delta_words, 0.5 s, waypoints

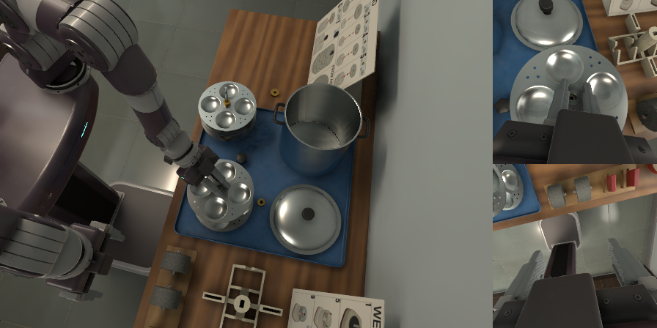R -266 630 63, 0 100 0, -24 0 -97, 94. L -68 818 273, 56 74 -38, -56 0 -83, 20. Base. Camera 971, 0 92 39, 100 0 0

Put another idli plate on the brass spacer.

R right 0 tipaway 0 L right 3 up 89 away 63 ccw 12 close 20 B500500500
